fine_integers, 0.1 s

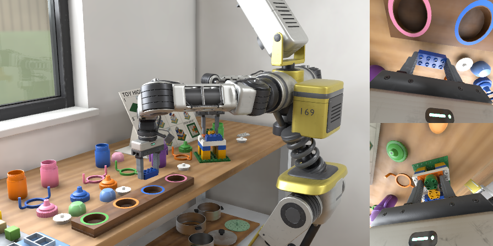R 414 -103 107, 0 0 -100, -69 -72 0, 42. L 396 303 45, 0 0 -100, 6 100 0, 63. Base. Camera -529 1320 545, 59 -78 -23, -80 -60 0
41386,-10272,10656,29166,-11652,-8,4225,39606,30305,4533,902,31359,31,6294,0,0,0

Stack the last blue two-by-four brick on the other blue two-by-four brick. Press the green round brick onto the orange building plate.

41404,-10267,10807,29173,-11663,-31,4755,39447,27615,8182,1829,31312,34,5292,-4,-3,0
